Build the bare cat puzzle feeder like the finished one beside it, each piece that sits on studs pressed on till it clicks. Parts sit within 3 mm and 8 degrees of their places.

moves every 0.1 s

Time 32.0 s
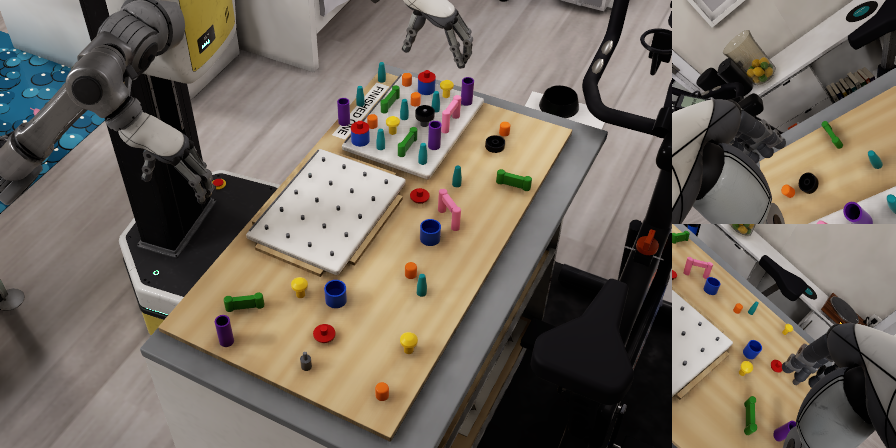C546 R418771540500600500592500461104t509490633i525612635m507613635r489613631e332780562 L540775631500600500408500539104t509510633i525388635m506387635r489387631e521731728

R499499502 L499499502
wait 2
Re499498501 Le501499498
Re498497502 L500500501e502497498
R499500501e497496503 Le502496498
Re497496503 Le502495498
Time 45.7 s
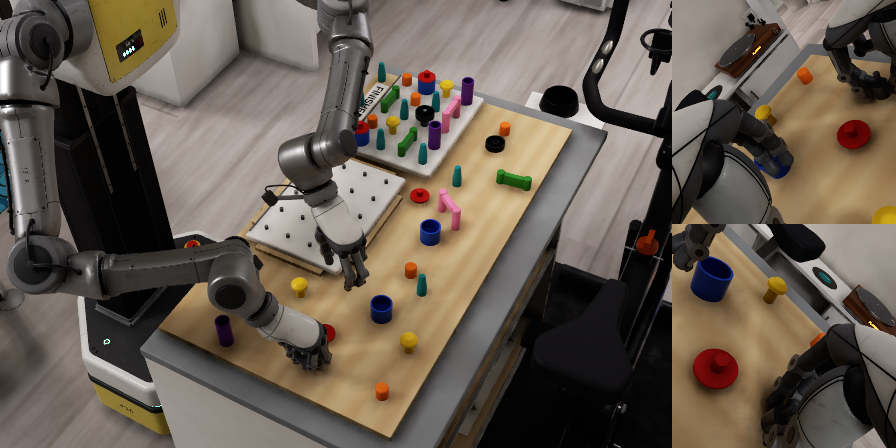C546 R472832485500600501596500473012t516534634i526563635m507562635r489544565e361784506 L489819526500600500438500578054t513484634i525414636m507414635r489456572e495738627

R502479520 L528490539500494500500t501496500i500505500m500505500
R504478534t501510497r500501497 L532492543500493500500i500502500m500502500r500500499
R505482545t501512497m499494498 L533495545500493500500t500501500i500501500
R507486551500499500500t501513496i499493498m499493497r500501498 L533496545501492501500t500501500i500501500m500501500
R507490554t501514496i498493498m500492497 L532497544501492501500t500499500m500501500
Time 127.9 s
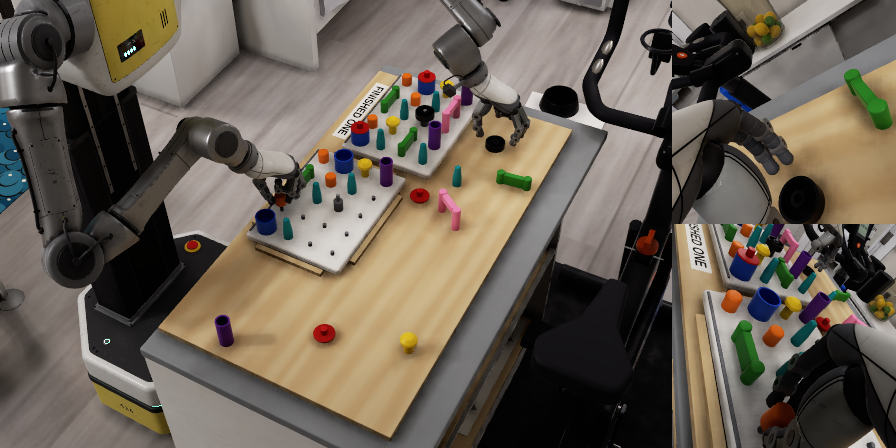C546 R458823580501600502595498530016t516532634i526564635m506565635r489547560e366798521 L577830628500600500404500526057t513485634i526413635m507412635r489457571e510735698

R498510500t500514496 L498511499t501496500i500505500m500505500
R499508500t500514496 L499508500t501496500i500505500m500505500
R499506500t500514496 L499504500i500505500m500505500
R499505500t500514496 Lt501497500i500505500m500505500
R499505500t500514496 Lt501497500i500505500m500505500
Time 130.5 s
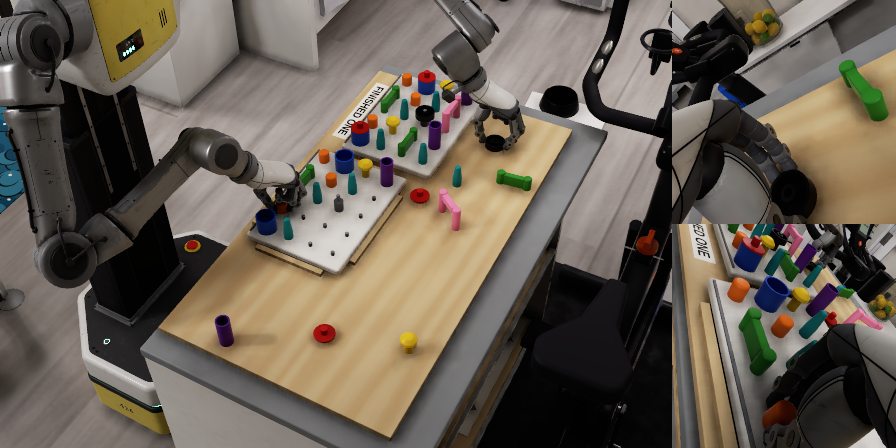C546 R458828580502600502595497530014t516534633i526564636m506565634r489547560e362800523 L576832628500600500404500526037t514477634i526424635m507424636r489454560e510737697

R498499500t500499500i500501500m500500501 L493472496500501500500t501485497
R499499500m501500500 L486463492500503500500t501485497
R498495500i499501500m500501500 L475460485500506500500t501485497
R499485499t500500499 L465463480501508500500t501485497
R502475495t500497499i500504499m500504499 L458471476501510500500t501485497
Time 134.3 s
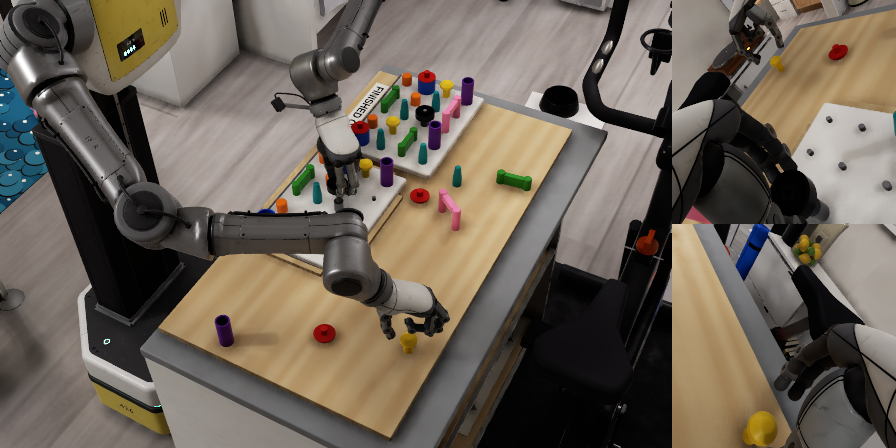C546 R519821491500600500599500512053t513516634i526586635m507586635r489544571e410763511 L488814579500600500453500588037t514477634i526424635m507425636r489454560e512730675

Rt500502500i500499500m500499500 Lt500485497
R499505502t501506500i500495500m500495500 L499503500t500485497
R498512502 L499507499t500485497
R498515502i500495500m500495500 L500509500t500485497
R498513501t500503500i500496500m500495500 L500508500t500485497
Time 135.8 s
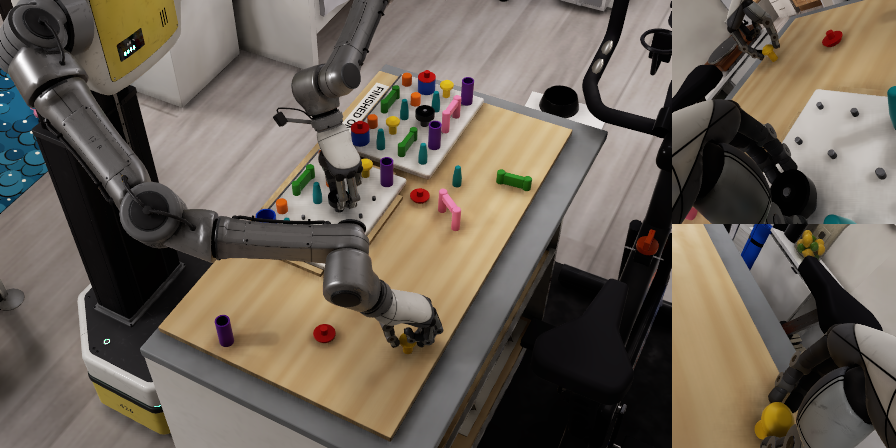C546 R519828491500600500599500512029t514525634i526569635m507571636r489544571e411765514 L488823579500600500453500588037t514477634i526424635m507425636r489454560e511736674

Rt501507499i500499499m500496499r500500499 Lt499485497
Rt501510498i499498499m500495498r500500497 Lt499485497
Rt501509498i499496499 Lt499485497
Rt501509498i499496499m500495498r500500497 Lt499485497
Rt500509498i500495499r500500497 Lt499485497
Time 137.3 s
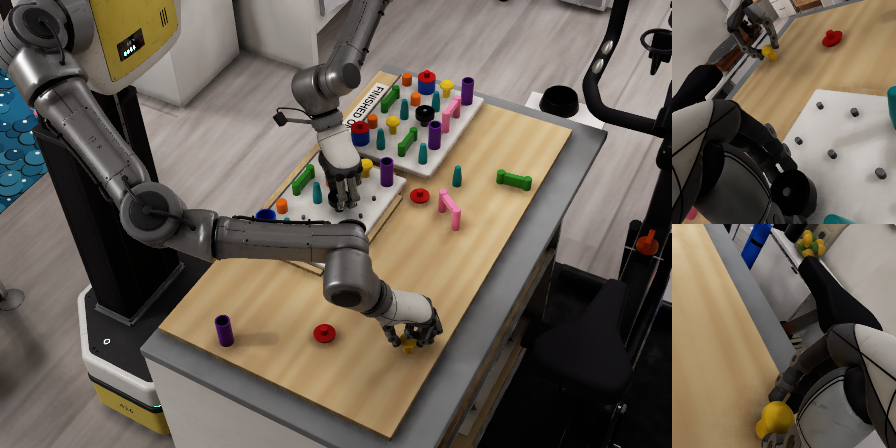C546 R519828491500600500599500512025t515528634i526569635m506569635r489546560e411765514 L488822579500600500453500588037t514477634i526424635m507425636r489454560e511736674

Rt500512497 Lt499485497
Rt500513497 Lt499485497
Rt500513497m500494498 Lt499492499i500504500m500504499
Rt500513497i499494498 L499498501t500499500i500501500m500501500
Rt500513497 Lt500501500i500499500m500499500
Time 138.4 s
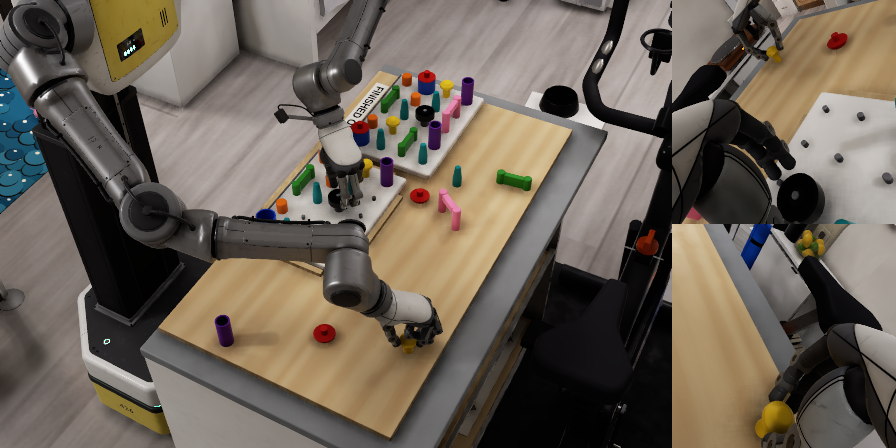C546 R519828491500600500599500512025t515528634i526569635m506569635r489547560e411765514 L490819578500600500451500587051t513484634i526416636m507416636r489455563e512735674

Rt500513497 L519484500500487500500t500502500r500503507
Rt499513497 L524487499500483500500r500501506
Rt499513497 L525492499500482500500t500499500
R498495503t499513497 L524496499500482500500r500499503
R496486506t499513497 L523498499500482499500m500501500
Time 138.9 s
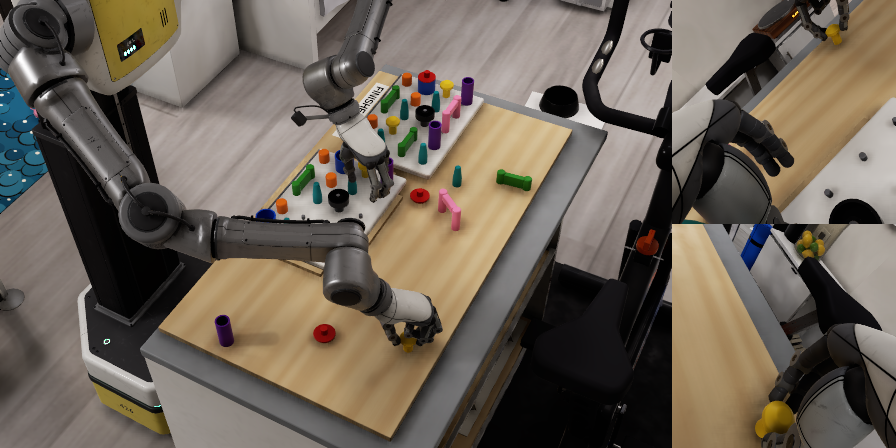C546 R519827492500600500599500512025t515528634i526569635m506569635r489547560e411765514 L503815577499600500427500568054t513484634i525414636m507414636r489457571e512733673

R490480513t499513497 L523498499500481499500r500500501
R482478525500501500500t499513497 L522498499500481499500
R476481535t499513497 L521499500501481500500
R472485542501501500500t499513497 L521499500500482500500
R470490545501502500500t499513497e474515493 L521499499500482499500
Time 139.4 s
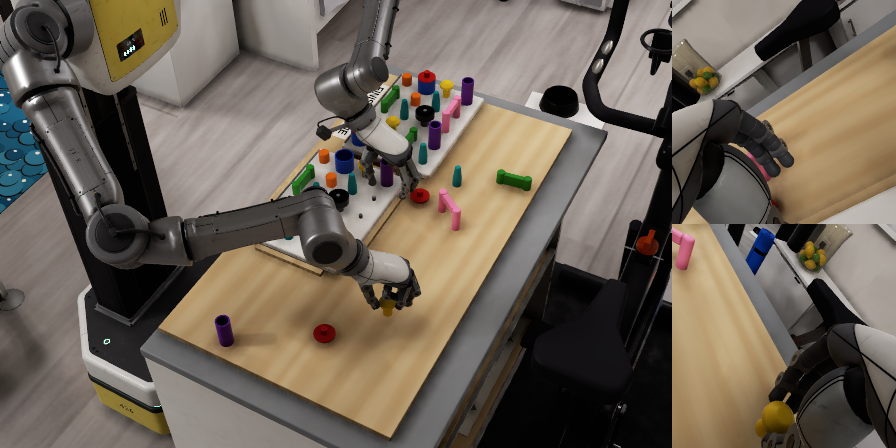C546 R509818508501600500599499510025t515528634i526569635m507569635r489547560e397771508 L515815576499600500408499540054t513484634i525414636m507414636r489457571e511735668

R470493547t499513497 L522500499500481499500
R469496547501501501500t499513497 L522499500500481499500
R470497546501502501500t499513497 L521499500500482499500
R469498547t499513497 L522499500500482499500
R470499547500502500500t499513497 L522500499500481500500
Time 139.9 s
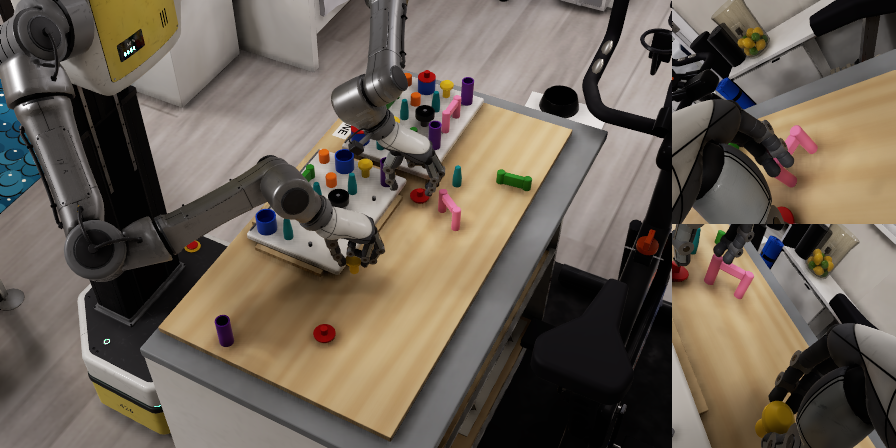C546 R494816532501600500600499507025t515528634i526569635m507569635r489547560e385780508 L527815575500600500400500507054t513484634i525414636m507414636r489457571e510737661

R469500547t498513497 L523500499500481500500
R470500547500501501500t498513497 L523500499500482499500
R470500548501501501500t498513497 L524500499500482499500
R470500548501502501500t498513497 L525501499500482499500
R470500546t498513497 L524502499500483499500
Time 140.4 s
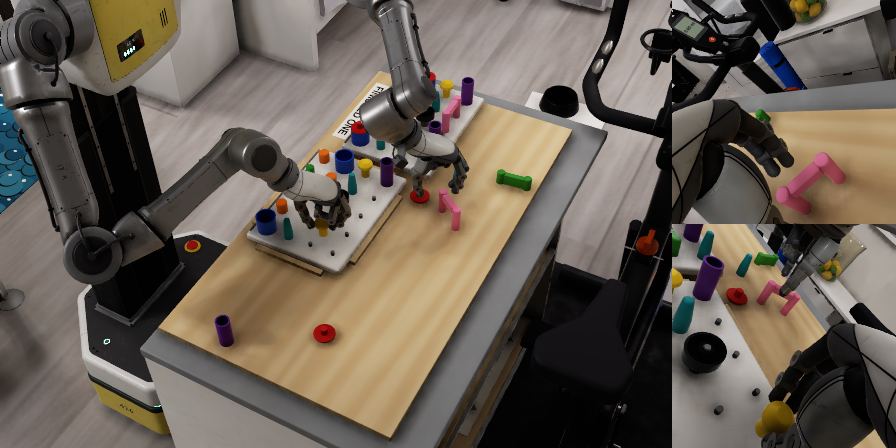C546 R479816557501600500600499503025t515528634i526569635m507569635r489547560e378791516 L540816574499600500404500473054t513484634i525414636m507414636r489457571e507739652

R471500544500501501500t498513497 L521504500500486499500
R475500539t498513497 L515504500500490499500
R481500530500501501500t498513497 L507502501500495500500
R488499519t498513497
R494499510t498513497 L500499501
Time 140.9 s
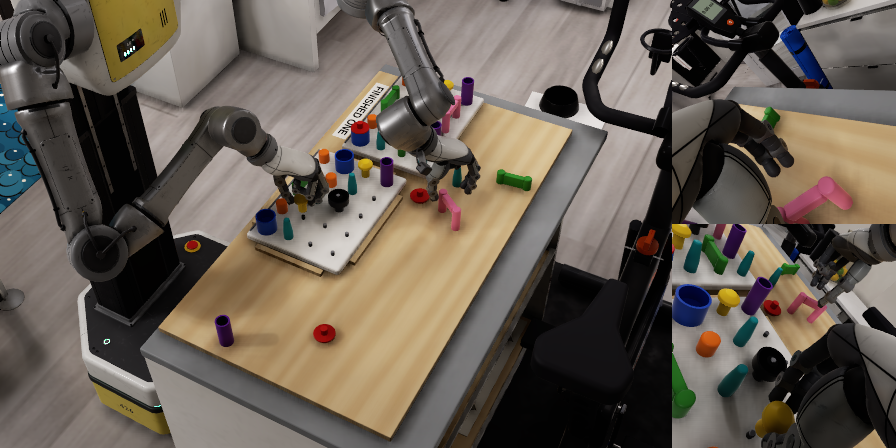C546 R469816573500600500600500502025t515528634i526569635m507569635r489547560e377798525 L545817573499600500408499461054t513484634i525414636m507414636r489457571e504740646

Rt498513497 L499499500500500499500
Rt498513497 L499499500
Rt498513497
Rt498513497
Rt498513497
R500500500t497513497 L499498502
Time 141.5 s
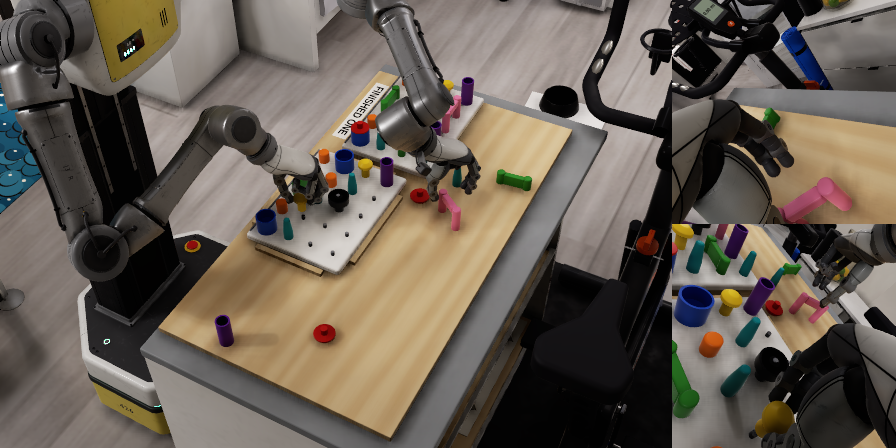C546 R469816573500600500600500502025t515528634i526569635m507569635r489547560e377798525 L545817573500600500408500461054t513484634i525414636m507414636r489457571e504740645

Rt497513497
Rt497513497
Rt497513497
Rt497513497
R499500501t497513497 L498500500t500498500i500502500m500503500
R499504501t497513497 L498505501t501495500i500505500m500506500
R499509501t497513497 L498512501i500505500m500506500
R499510501t497513497 L499515501t501495500i500506500m500506500
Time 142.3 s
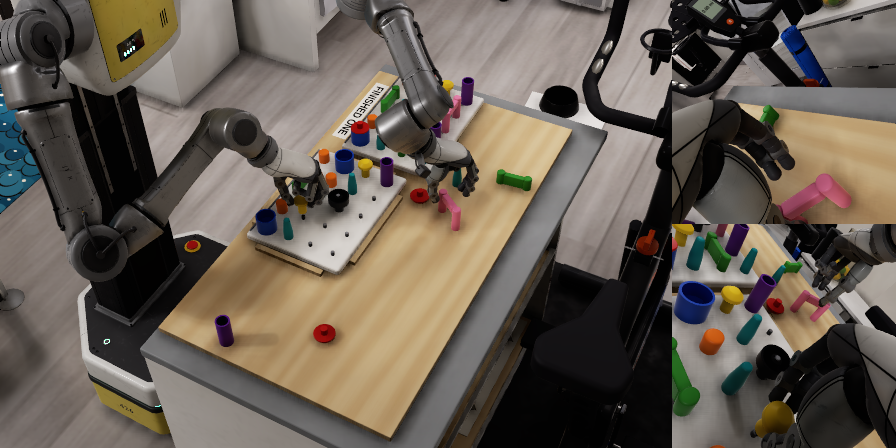C546 R470819573500600500600500502025t515528634i526569635m507569635r489547560e376799525 L545820574500600500408500461045t513480634i525419636m507420636r489457571e504742645

R499508500t497513497 L499513501t501496500i500506500m500506500
R499506500t497513497 L499509501t501496500i500506500m500506500
R499506500t497513497 L498505501t501496500i500507499m500506499
R499505501t497513497 Lt501496500i500507499m500506499
R499505501t497513497 Lt501496500i500506500m500506500
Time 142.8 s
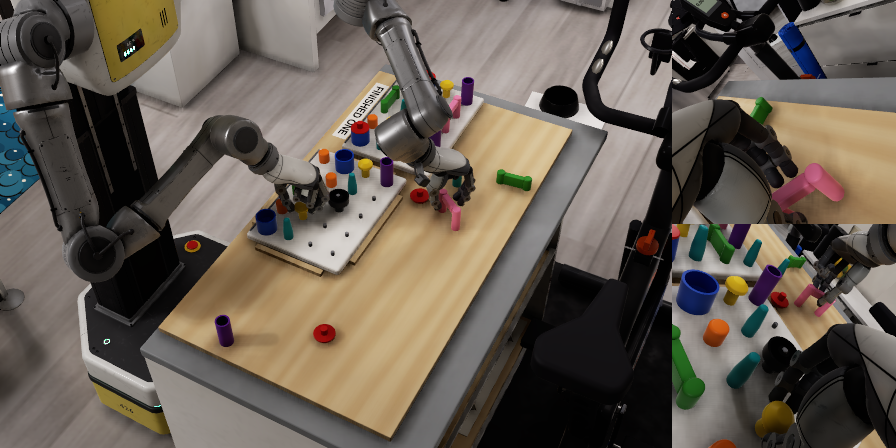C546 R470823573500600500600500502025t515528634i526569635m507569635r489547560e374800526 L545824574500600500408500461030t514474634i525429635m507429635r489457571e503744644

Rt497513497 Lt501496500m500505500
Rt496513497 L499499500t501496500i500504500m500505500
Rt496513497 Lt501495500i500506500m500506500
Rt496513497 Lt501495500m500505500
Rt496513497 Lt501495500i500505500m500505500
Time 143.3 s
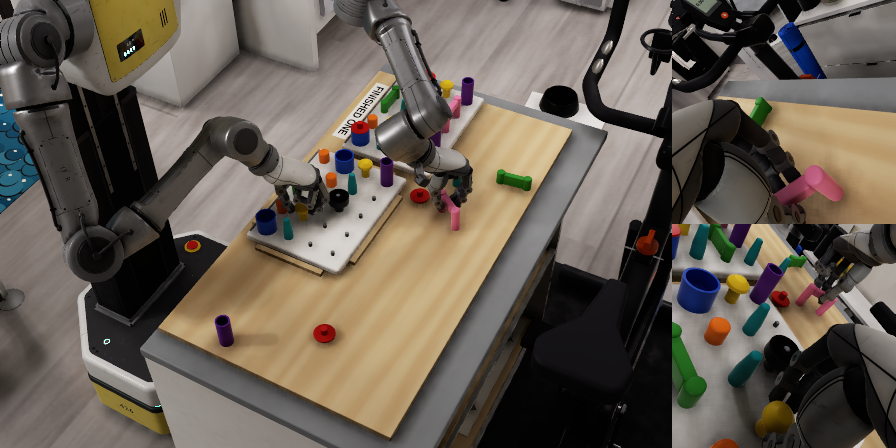C546 R470823573500600500600500502025t515528634i526569635m507569635r489547560e374800526 L545825573500600500408500461015t516468634i525436636m507438636r489457571e503744644

Rt496513497 Lt501496500i500506500m500506500
Rt496513497 Lt500501500i500506500m500501500
Rt496513497 Lt500496499i500502499m500502499
Rt496513497 Lt501489497i499502498m499504497r500500498
Rt496513497 Lt502483495i499503497m499506496r500500497
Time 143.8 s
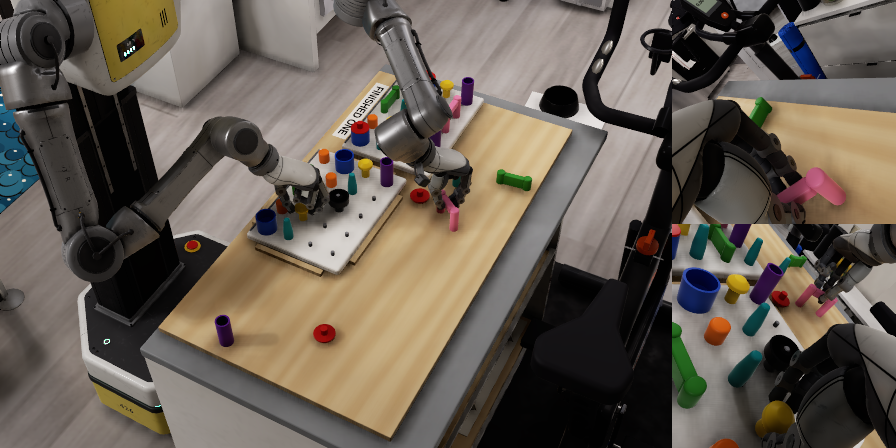C546 R470823573500600500600500502025t515528634i526569635m507569635r489547560e374800526 L545825574500600500408500461011t516467634i526439636m507440636r489457571e503744644

Rt496513497 Lt502484495i499506497m499507496r500500497
Rt496513497 Lt501485496i499507498r500500497
Rt496513496 Lt501486496i498508498r500500497
Rt496513496 Lt501486496r500500497
Rt496516495i499493498m500492497 Lt501486496r500500497
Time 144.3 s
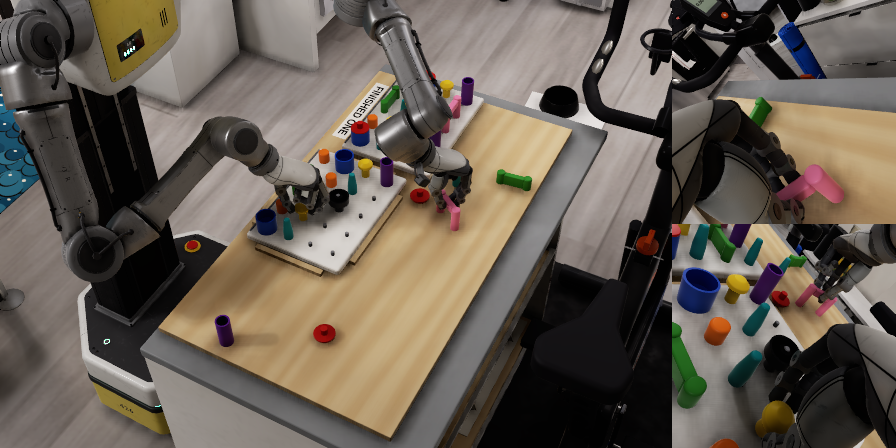C546 R470823573500600500600500502025t515528634i526569635m507569635r489547560e374800526 L545825574500600500408500461009t516465634i525439636m506440635r489457566e503744644

R499502501t498529490i498486496m500486495r500499501 Lt501486496r500499497
R499504500t501542481i497479492m499480490 Lt501486496r500499497
R498507500t501542481 Lt501486496r500499497
R498510500t501542481i496479492m499479490 Lt501486496m500507497r500499498
R498513500t501542482i496478492r500501499 Lt501486496
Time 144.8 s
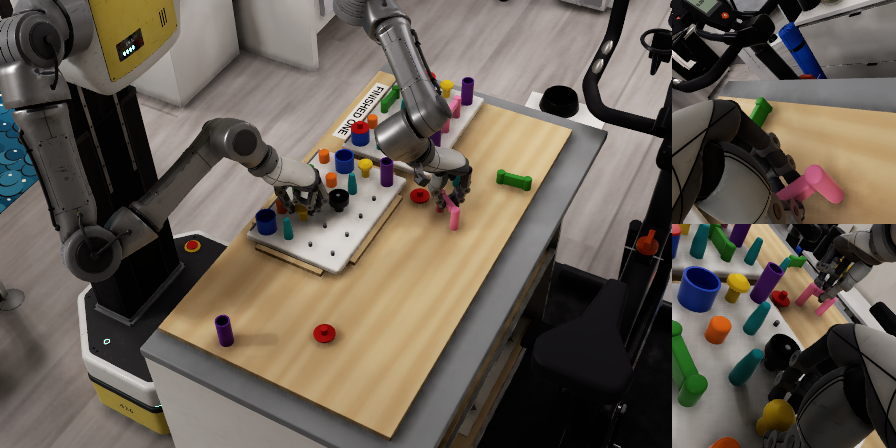C546 R469824573501600500600499502022t515530633i526568635m506568634r489546561e373800526 L545824574500600500408500461010t516465634i525439636m506440635r489455561e503744644

R498515499t505542481 Lt501486496r500498499
R499515499t505544480i497477491m498478490 Lt501486496
Rt504535483i497482493m498484493 Lt501486496
Rt504535483 Lt500486496
Rt504535483 Lt500486496
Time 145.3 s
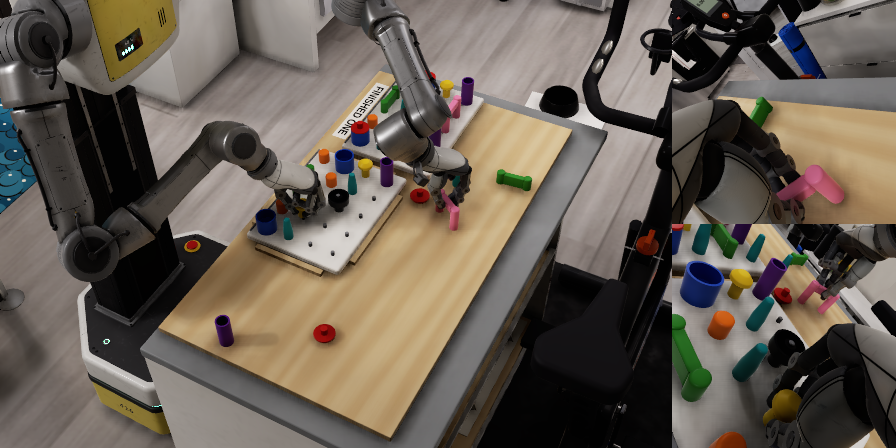C546 R469826573501600500600499502006t517539631i526563634m505559632r489547560e372801527 L544824574500600500408500461010t516465634i525439636m507440635r489453560e502744644

R500508500t503532485i496483493m501488494 Lt500486496
R501501500t502525490i497486495m501492496 Lt500486496
R502494501t501519494i498489497m501494498e507496497 Lt500486496
R502493502t501515495i498490497m500495498 Lt500486496
R500493502t500512496i498491497m500495498 Lt500486495
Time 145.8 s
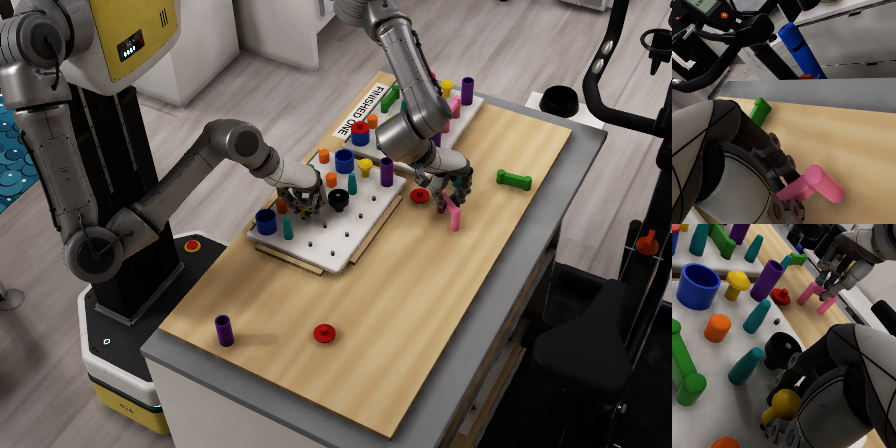C546 R470824573500600500600500502008t517539632i526565635m506561633r489547560e374800526 L545825573500600500408500461009t516465634i525439636m507440635r489453560e503744644

Rt500510497i498492497m500496498 Lt500486495
Rt500509497 Lt500486496
R499500500500500499500t500508498i498493498m501497498 L499499501t500486496
R497503499499500495500t500508498 Lt500486496
R494505499497500491500t500507498i498494498 Lt500486496
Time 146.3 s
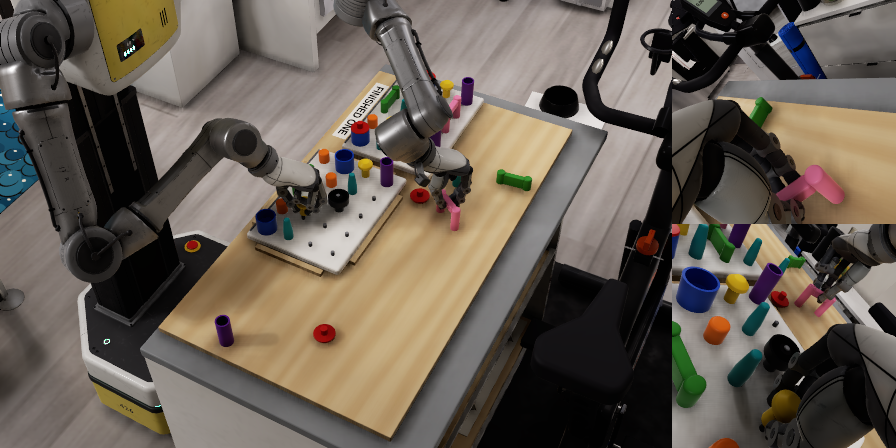C546 R469824573503600500600497502009t517538632i526565635m506561633r489547560e372800526 L545825574500600500408500461010t516465634i525439636m507440635r489453560e503744644

R494505500498500493500t500507498 Lt500486496
R497505501t500507498m500497499 Lt500486496
R499506501500500499500 Lt500486496
R500507500t501507498i499495499 Lt500486496
R500507500m500498499 Lt500486496
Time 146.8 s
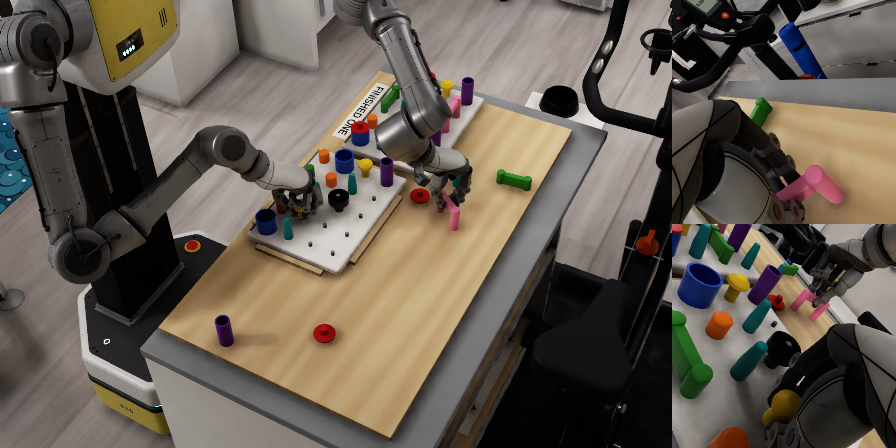C546 R468826573510599498599490502009t517537632i525565635m506560633r489547560e367802527 L545824574500600500408500461010t516465634i525439636m507440635r489453560e503744644

Rt501508498m500499500 Lt500486496
Lt500486496
Lt500486496
Rt501509498i499492498m500497500 Lt499486496
R499494501 Lt499486496
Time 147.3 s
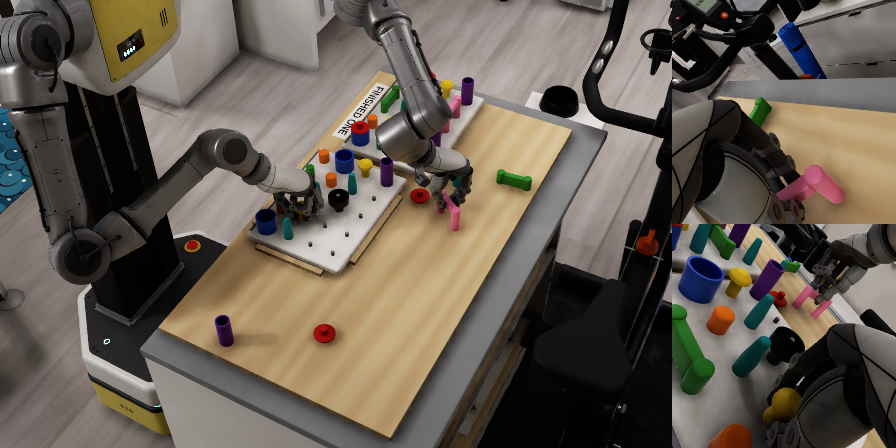C546 R469828572509600498600491502009t517538633i526565635m506561633r489547560e367802527 L545825574500600500408500461010t516465634i525439636m507440635r489453560e503744644

R498487501 Lt499486496
R499489501t502511497i498491497m500496498 Lt499486496m500506498
Lt499486496
Lt499486495
R499499501 Lt499486496m499507497
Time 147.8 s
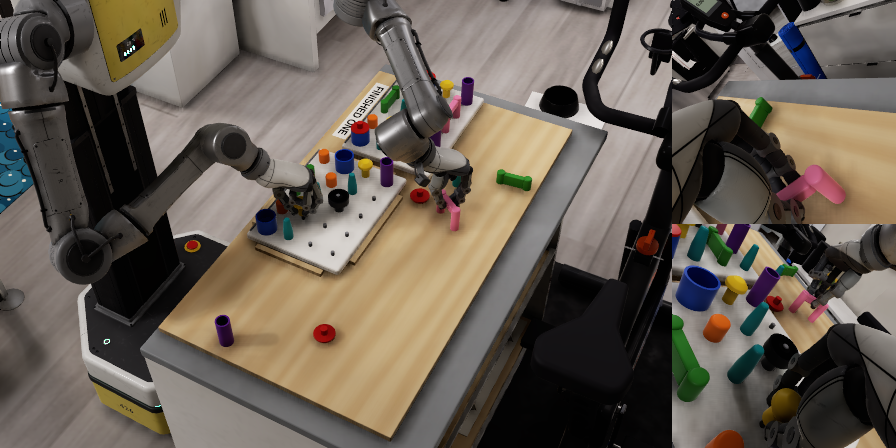C546 R469824572509600498600491502009t517538633i526565635m506560633r489547560e368802527 L545824574500600500408500461010t516465634i525439636m507440636r489453560e503744644

Lt499486496
R500501500501500503500 Lt499486496
R501504499502500506500 Lt499486496
R501505500 Lt499486496
R500505500500500502500 Lt499486496
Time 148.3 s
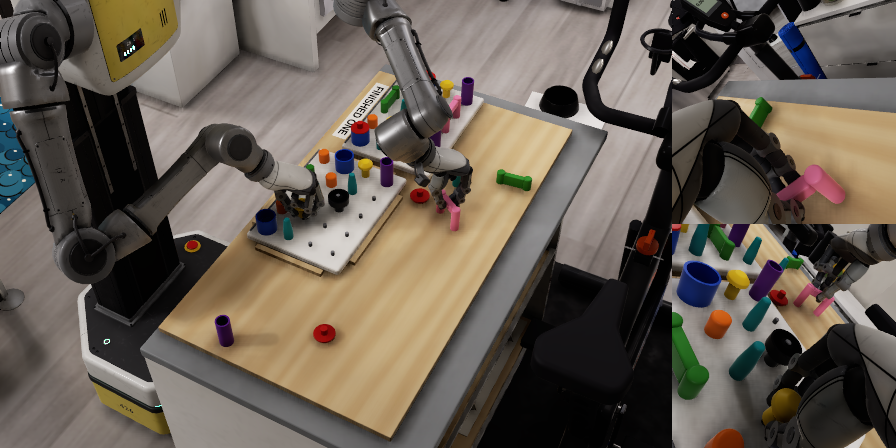C546 R469826572504600500600496502009t517538633i526565635m506560633r489547560e370801526 L545825574500600500408500461010t516465634i525439636m507440636r489453560e503744644

R499505501 Lt499486496
R499505501 Lt499486496
Lt499486496
R499501501 Lt499486496
Rt503511496m500496499 Lt499486496
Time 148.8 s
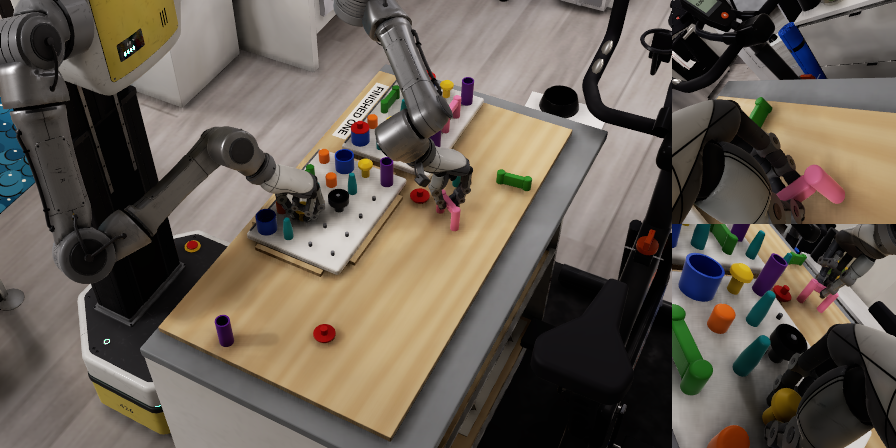C546 R469828572503600499600497502008t517538633i526565635m506560633r489547560e370801527 L545825574500600500408500461010t516465634i525439636m507440636r489453560e503744644

Rt503511496 Lt499486496
Rt503509497i498492498m500497499 Lt499486496
Rt501503499i499497499m500499499 Lt499486496
R499499500t500499500i500501500m500500499 Lt499486496
Rm500501500 Lt499486496
Rt500499500i500501500m500501500 Lt498486496
Rt500499500m500501500 Lt498486496
Rt500497500i500502500m500503500 Lt498486496
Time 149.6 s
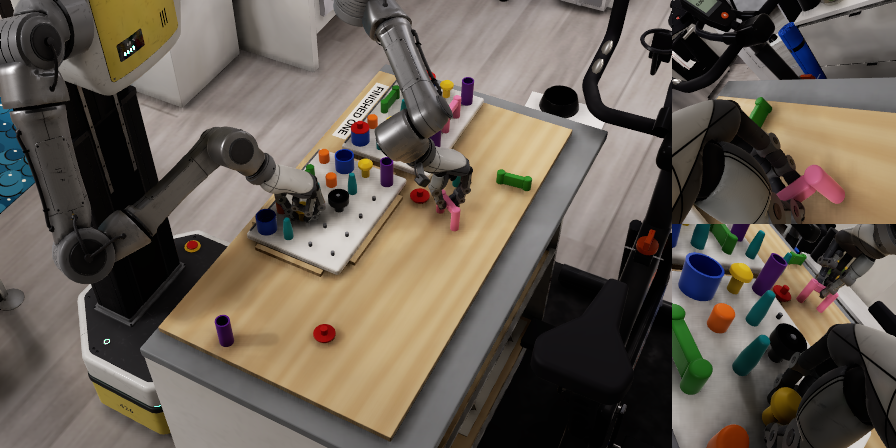C546 R469828572503600499600497502012t516536633i526567636m506562633r489547560e369801527 L545825574500600500408500461010t516465634i525439636m507440636r489453560e503744644

Rt499493501i500507500m500510501r500499503 Lt498486496
Rt498489501i499511499m500516501r500499505 Lt498486496
Rt498487501i500511499m500515501r500499506 Lt498486496
Rt499491501i500507500r500499506 Lt498486496
Rt499496500r500499505 Lt498486496
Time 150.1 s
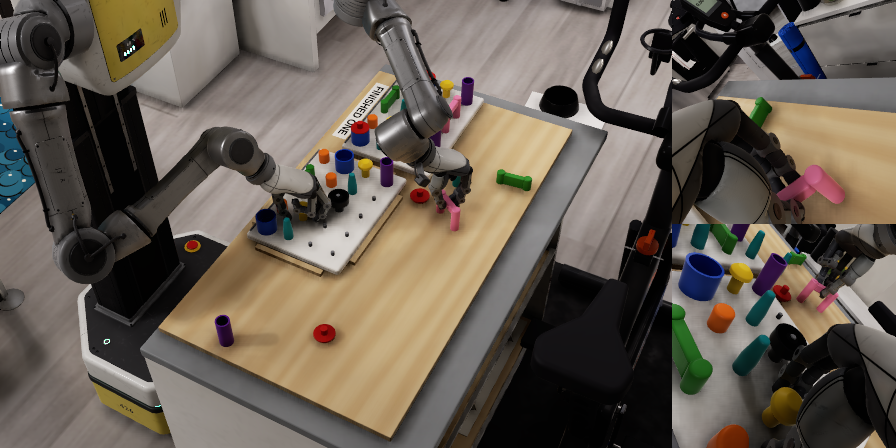C546 R469828572503600499600497502042t514522634i526580635m506580635r489545568e369801527 L545825574500600500408500461010t516465634i525439636m507440636r489453560e503744644

Rr500498504 Lt498486496
Lt498486496
Rr500499502 Lt498486496
Lt498486496
Lt498486496
Lt498486495
Lt498486495
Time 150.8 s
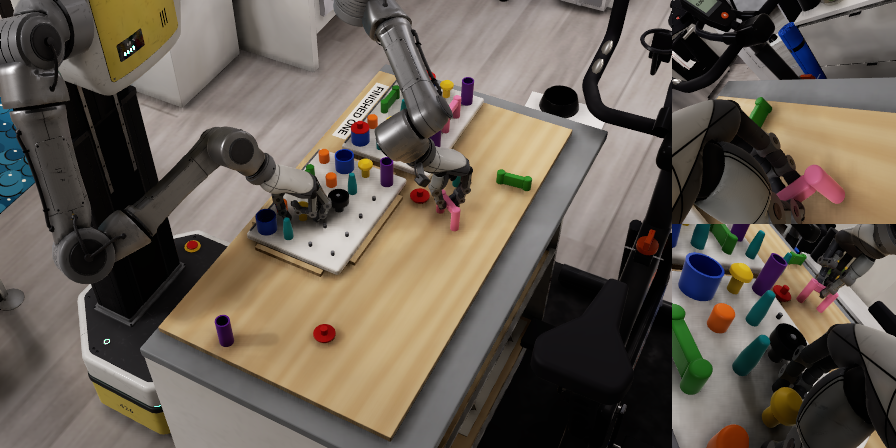C546 R469828572503600499600497502042t514522634i526581636m506580635r489543571e369801527 L545825574500600500408500461009t516465634i525439636m507440636r489453560e503744644

Lt498486496
Lt498486496
Lt498486496
Lt498486496
Lt498486496
Lt497486496
Lt497486496
Lt497486496
R499496501 Lt497486496
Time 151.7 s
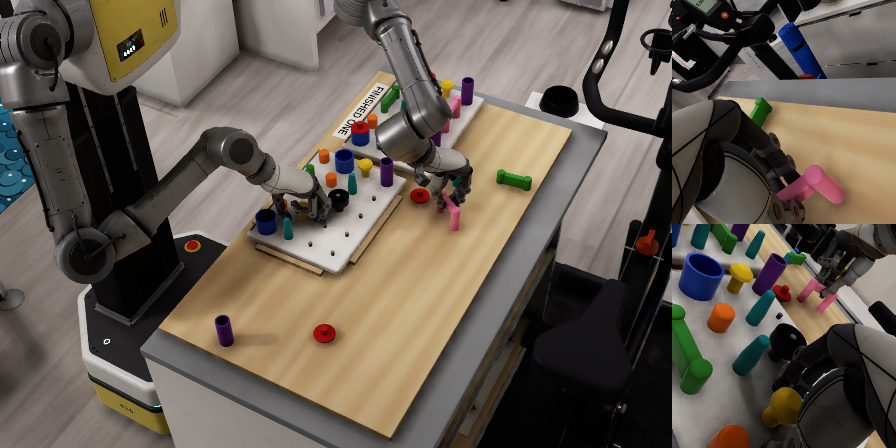C546 R469828572503600499600497502042t514522634i526581636m506580635r489543571e369801527 L545825574500600500408500461010t516465634i525439636m507440636r489453560e503744644

R500492502 Lt497486496
R500489502500500501500 Lt497486496
R500489502 Lt497486496
R500489501500500501500 Lt497486496i499507497
R499490501 Lt497486495
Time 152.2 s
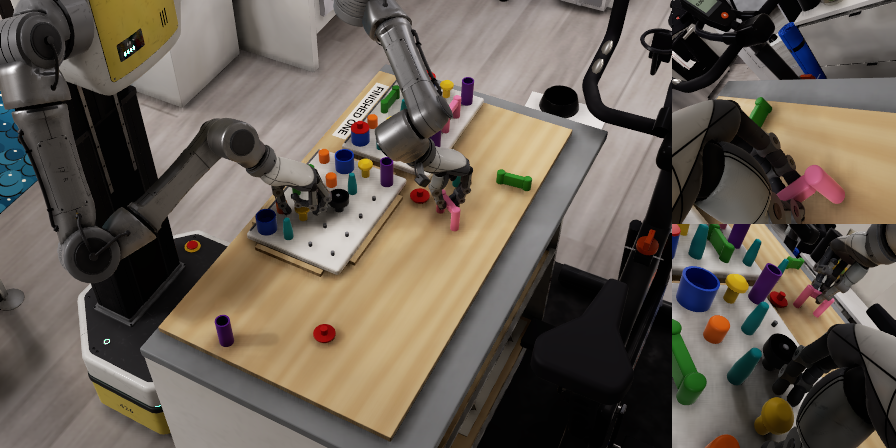C546 R469823572502600500600498502042t514522634i526581636m506580635r489543571e372800526 L545825574500600500408500461010t516465634i525440635m507440636r489453560e503744644

R499489502500500501500 Lt497486495
R499489502 Lt497486496
R500489501500500501500e509494495 Lt497486496
R500490501 Lt497486496
Lt497486496
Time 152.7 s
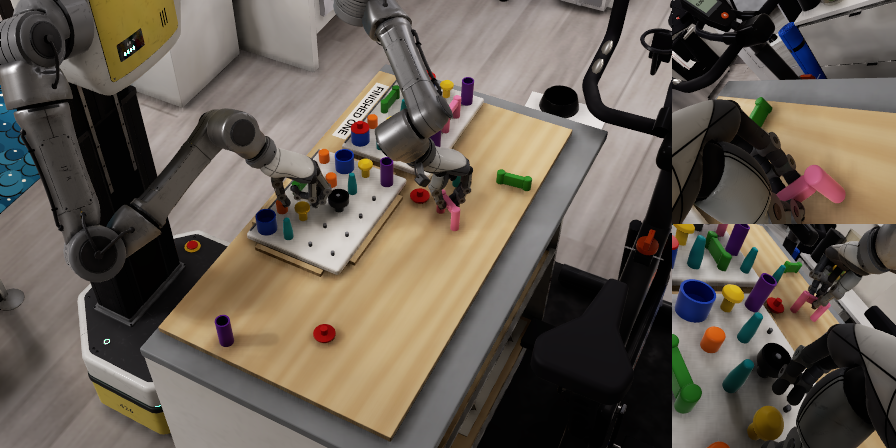C546 R469818573501600500600499502042t514522634i526581636m506580635r489543571e376798525 L545825574500600500408500461010t516465634i526440635m507440636r489453560e503744644

Lt497486496
R499499501 Lt497486496
Lt497486496
Rt500501500i500498500 Lt497486496
Rt501504500i500494500m500496500 Lt497486496
R500499500500500501500 Lt497486496
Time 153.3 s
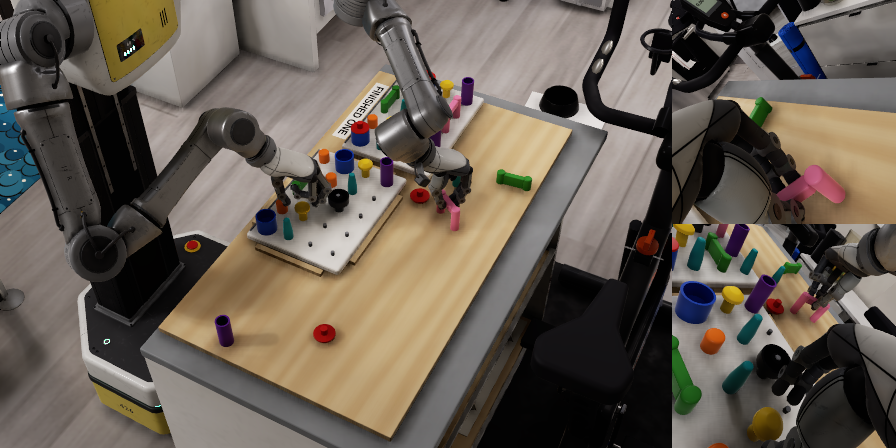C546 R469818573500600500600500502040t514523634i526578636m506579635r489543571e376798525 L545825574500600500408500461010t516465634i526440635m507440636r489453560e503744644

Rt501504501i500494500m500496501 Lt497486496
R499499501t501503501i500494500m500496501 Lt497486496
Rt501504500i500494500m500496500 Lt497486496
Rt501506500i500494500m500494500 Lt497486496
Rt501506500i500494500m500494500 Lt497486496
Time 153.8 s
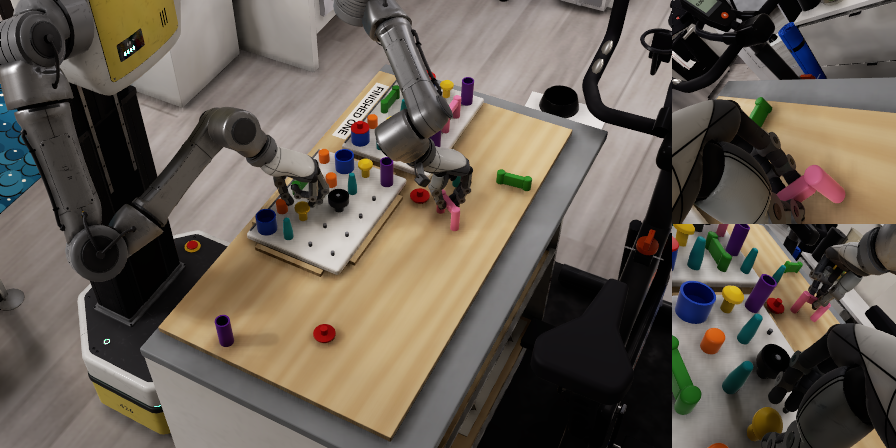C546 R469818573500600500600500502025t515529634i526569636m506572635r489543571e377798525 L545824574500600500408500461010t516465634i526440635m507440636r489453560e503744644

Rt501505500i500494500m500495500 Lt497486496
Rt501505500i500494500m500494500 Lt497486496
Rt501505500i500494500m500494500 Lt497486496
Rt501505500i500494500m500495500 Lt497486496
Rt501505500i499493500m500494500 Lt496486496
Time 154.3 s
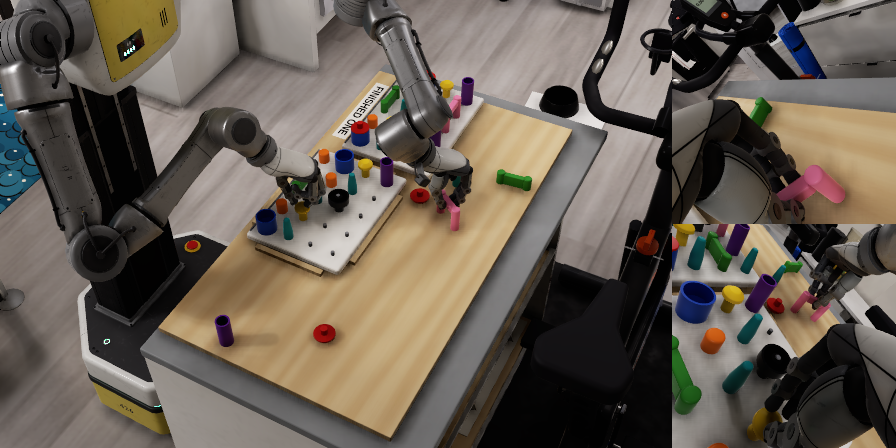C546 R469818573500600500600500502008t516537635i526559636m506563636r489543571e377798525 L545825574500600500408500461010t516465634i526440635m507440636r489453560e503744644

Rt501505500m500494500 Lt496486496
Rt501505500m500494500 Lt496486496i499506498
Rt501505500i500499499m500496499 Lt496486496
Rt500503499i500498499 Lt496486496
Rt501508497i499497498m500496498r500500498 Lt496486496
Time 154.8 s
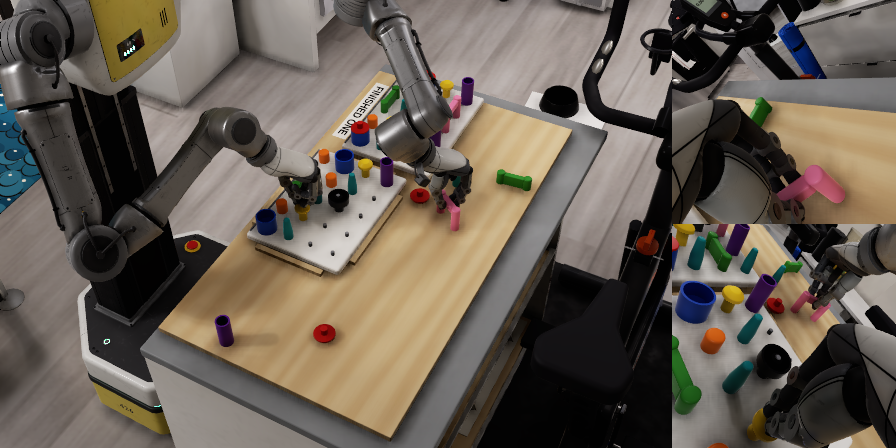C546 R469818573500600500600500502000t517543635i525553635m506555635r489543571e377798525 L545825574500600500408500461010t516465634i526439635m507440636r489453560e503744644

Rt501505498i500500499m500498499r500500497 Lt496486496
Rr500500497 Lt496486496
R499501501r500500497 Lt496486496
R499503501r500501497 Lt496486496
R499505500 Lt496486496
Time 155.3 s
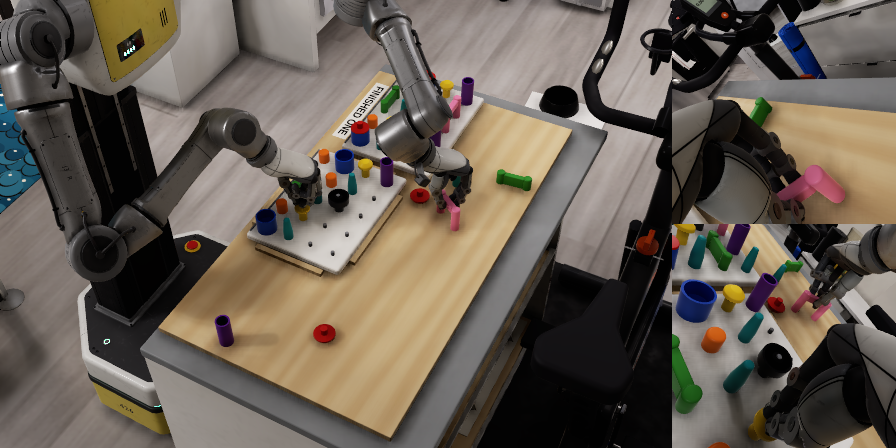C546 R469818573500600500600500502000t517543634i525552635m506554634r489544567e376798525 L545825574500600500408500461010t516465634i526439635m507440636r489453560e503744644

R499506500t501512497i499497499m500497499 Lt496486496
R498508500t504530486i497488494m499489494 Lt496486495
R498511499t507546472i494480488m498481488r500501498 Lt496486495
R498513498t507547469i491475486m498481487r500501497 Lt496486495
R499515498t505538476i489476488m499488492 Lt496486496
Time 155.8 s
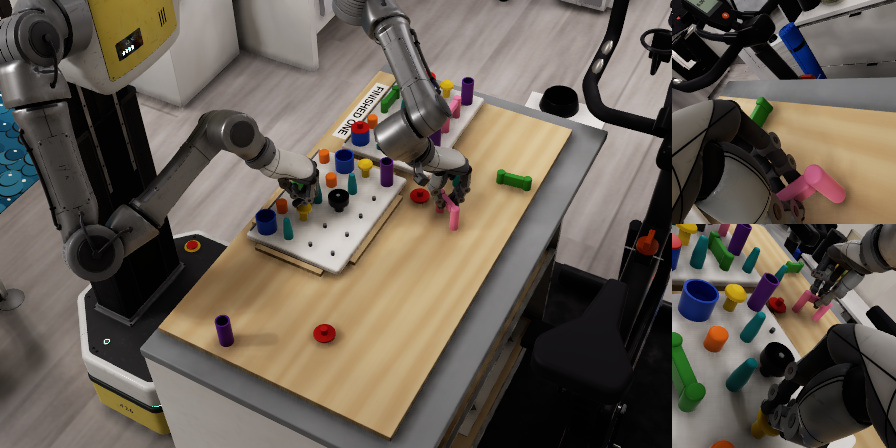C546 R468819573501600500600499502000t519552632i528556636m505538625r489545564e375799525 L544824574500600500408500461010t516465634i526439635m507440636r489453560e503744644

Rt504530482i491476489m500500501r500501498 Lt496486496
Rt502524487i491479491m501506505 Lt496486496
Rt501519490i492482492m501507505 Lt496486496
Rt501514494i493484494m500507505r500499501 Lt496486496
Rt500510496i494488495m500507504r500499502 Lt496486496
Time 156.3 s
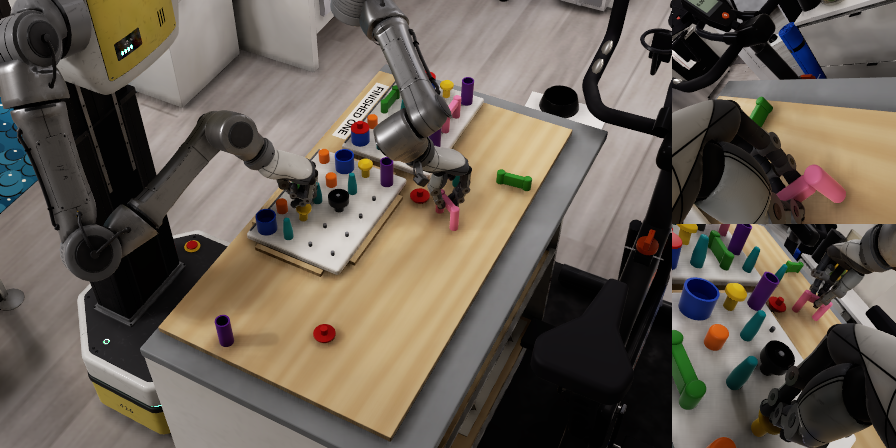C546 R468819573501600500600499502000t519552631i528554636m505542628r489546562e375799525 L544824574500600500408500461010t516465634i526439635m507440636r489453560e502745644

R502511499t500505498i495491496m501508504r500499502 Lt496486496
R503503499t499500500i497493497m501510505r500499503 Lt496486495
R503500499t499501500r500499503 Lt496486495
R502502499t499501500 Lt496486495
R500506499r500500502 Lt496486496
